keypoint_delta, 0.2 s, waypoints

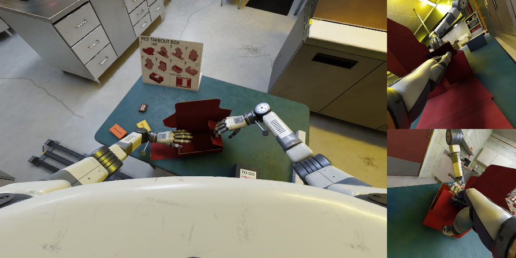R 159 702 332, -37 91 -18, -92 -39 -7, 69, tips 15 4 124, 21 89 125, 4 87 125, -12 90 121, -27 91 108. L -83 801 313, 61 78 -11, -79 61 -7, 28, tips 55 -104 75, 27 -141 100, 4 -153 102, -18 -145 97, -40 -122 85. Base. Head 0 62. Camera 1563, 0 88 47, 100 0 0

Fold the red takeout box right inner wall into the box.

R465524500526501502513510493t500499500i499500500m500503500r499500500l500500500 L500503500495503498502498499t499500501i500498497r500500500l500500501 B500500500
